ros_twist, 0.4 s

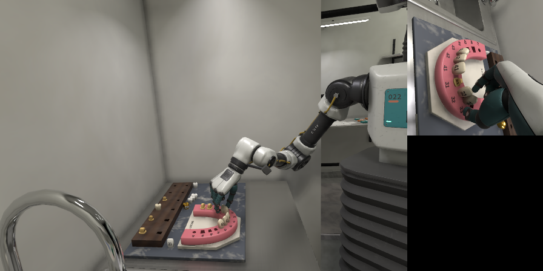R 427 -388 70, 6 -26 -96, 99 11 3, 19, tips 15 22 124, 15 68 125, 7 44 66, -10 41 59, -22 40 54. Base. Camera 891 244 486, -54 -82 -19, -82 56 -9

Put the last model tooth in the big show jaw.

twist: {linear: {x: 0.006, y: -0.009, z: 0.060}, angular: {x: 0.02, y: -0.01, z: -0.04}}
gripper: {position: 0.021}
thumb: {thumb_x: 0.000, thumb_y: -0.009, thumb_z: 0.000}
index: {index_x: -0.001, index_y: 0.014, index_z: 0.001}
middle: {middle_x: -0.002, middle_y: 0.002, middle_z: 0.012}
ring: {ring_x: 0.000, ring_y: 0.000, ring_z: 0.011}
little: {little_x: 0.001, little_y: -0.003, little_z: 0.011}
cmd_vel: {linear: {x: 0.000, y: 0.000}, angular: {z: 0.000}}
